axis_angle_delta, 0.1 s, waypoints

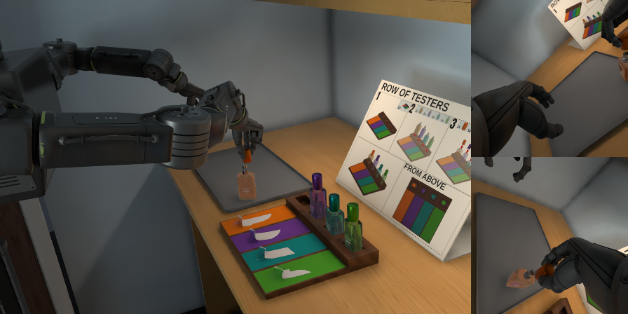R 535 206 140, 0 2 -100, 67 74 1, 15, tips 13 23 104, 21 50 106, 6 51 105, -8 36 47, -18 36 42. L 452 415 183, 0 1 -100, -99 -14 0, 39, tips 12 -14 105, 20 -65 105, 5 -65 105, -8 -34 55, -18 -33 50. Base. Camera 344 -901 604, 13 91 -39, 97 -19 -12

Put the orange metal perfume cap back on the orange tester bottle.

right position: -0.6 0.7 -0.1; rotation: 0.92 0.33 0.21 0.2; gripper: 0.0; thumb: 0.1 1.6 -0.4; index: -0.2 -0.9 -0.3; middle: 0.0 -0.7 -0.3; ring: 0.0 0.0 0.0; little: 0.1 -0.1 0.1
left position: 0.0 0.0 0.0; rotation: -0.82 0.11 -0.56 0.3; gripper: 3.8; thumb: 0.0 0.0 0.0; middle: 0.0 0.0 0.0; ring: 0.0 0.0 0.0; little: -0.1 0.0 -0.2
base: 0.0 0.0 0.0
